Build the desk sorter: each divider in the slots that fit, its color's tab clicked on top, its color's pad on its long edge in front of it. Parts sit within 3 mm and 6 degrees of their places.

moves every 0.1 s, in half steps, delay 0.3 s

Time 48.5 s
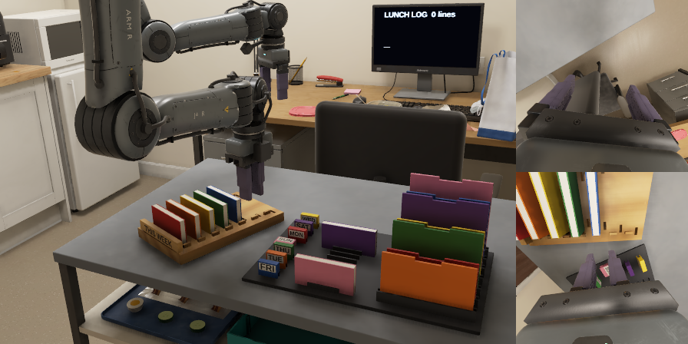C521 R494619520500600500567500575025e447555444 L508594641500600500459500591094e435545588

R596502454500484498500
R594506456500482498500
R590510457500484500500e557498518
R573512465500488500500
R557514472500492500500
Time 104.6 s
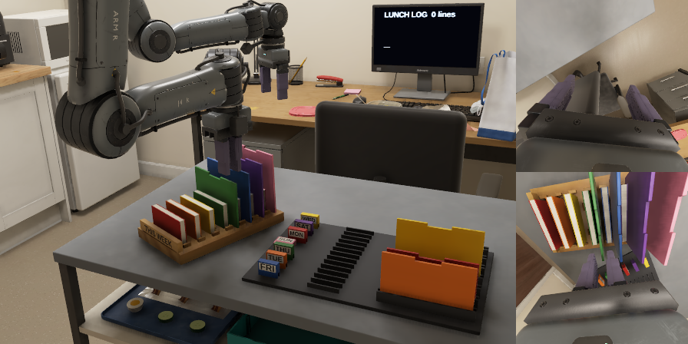C521 R482605522499600500573500569020e438554446 L508594641500600500459500591094e435545588

R594500454498488500500
R596500456498488498500
R596498458500488498500e544506544
R596500456500488500500
R596500456500490500500
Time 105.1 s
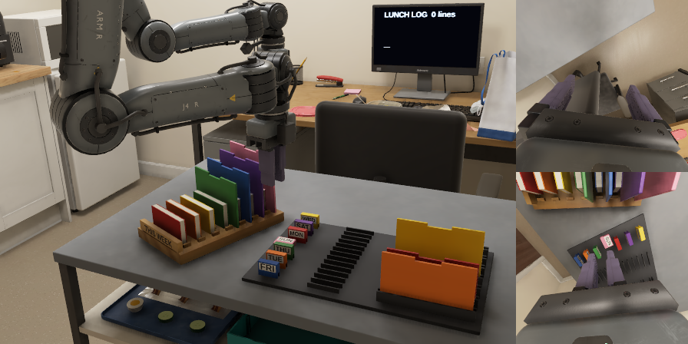C521 R505605505499600500565500576020e436554452 L508594641500600500459500591094e435545588

R596500454498490498500
R596500454498488498500
R596502454500488500500
R594502456500490500500
R594504454500490498500
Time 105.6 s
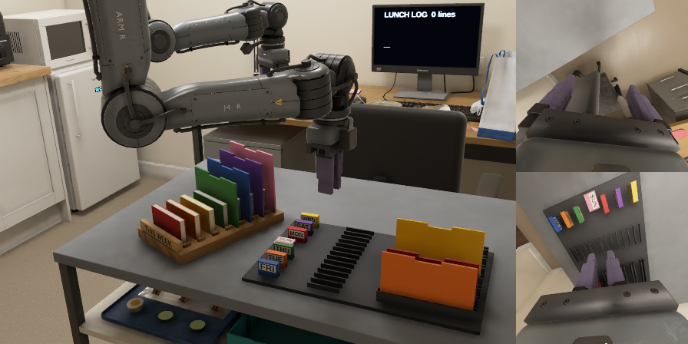C521 R531605492500600500556500583020e451555462 L508594641500600500459500591094e435545588

R590506455500490498500
R584508459498492500500
R569512467500494500500
R555514472500496498500
R533516481
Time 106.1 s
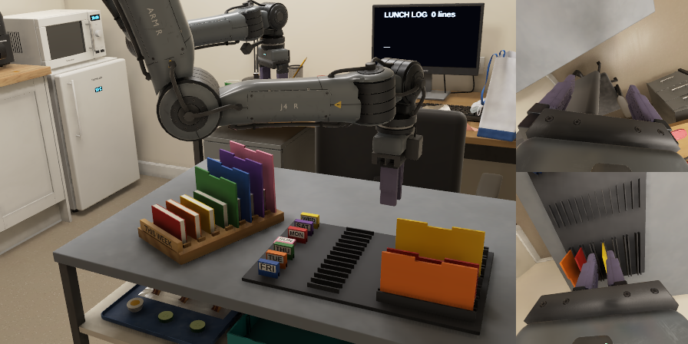C521 R557607480500600500547500588020e473552461 L508594641500600500459500591094e435545588

R516514491
R506508498
hold
hold
hold
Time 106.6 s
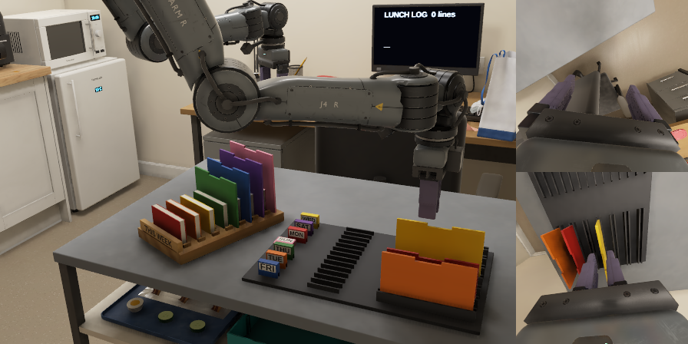C521 R570610473500600500544500590020e486548455 L508594641500600500459500591094e435545588

hold
R506508498
R512518496
R514530495e525488481
R512536494500500500480
R506532496
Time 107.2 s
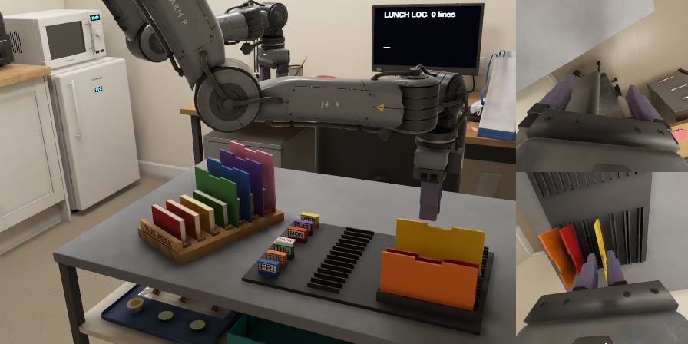C521 R570611473500600500544500590020e486548454 L508594641500600500459500591094e435545588

R502522500
R500512500
hold
hold
hold
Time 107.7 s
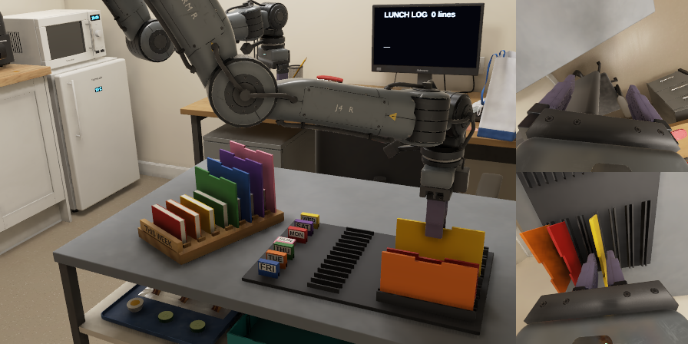C521 R573619472500600500544500590020e491546450 L508594641500600500459500591094e435545588

hold
hold
R500488502
R500474502
R492468506
R482468509
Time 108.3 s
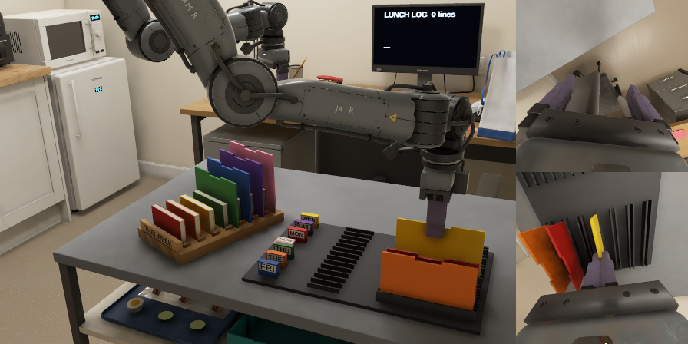C521 R573619472500600500544500590004e491546450 L508594641500600500459500591094e435545588

R457474520
R433480529
R414482539500502500500
R404480540500504500500
R400480542500508502500
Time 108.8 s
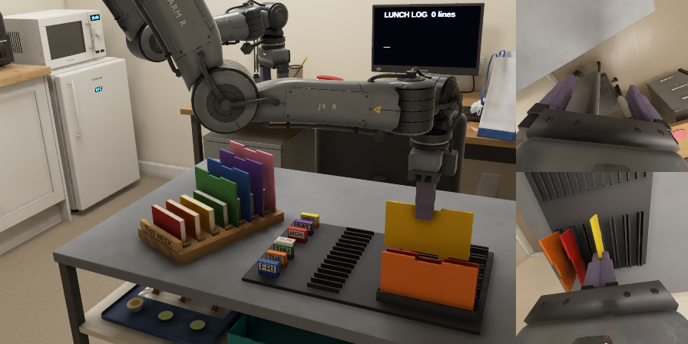C521 R566611475500600500544500590004e485549454 L508594641500600500459500591094e435545588

R400482542500510502500
R400482540500512500500
R401482536500512500500e414502509
R401480536500512502500
R400480538500512502500
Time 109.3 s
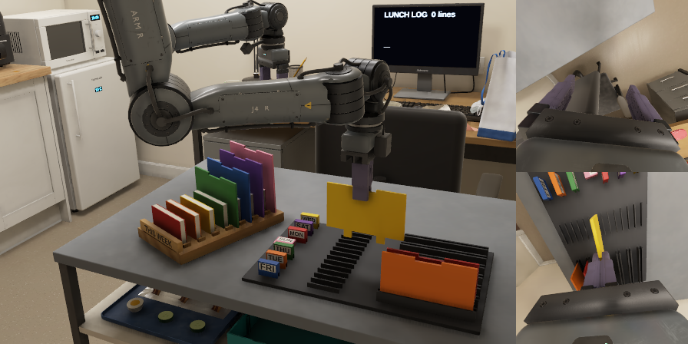C521 R540606487501600500550500587004e460554461 L508594641500600500459500591094e435545588

R398480538500514500500
R399482536500514500500
R402482540500512502500
R404482544500512502500e453488470
R404484548500512500500e467490467
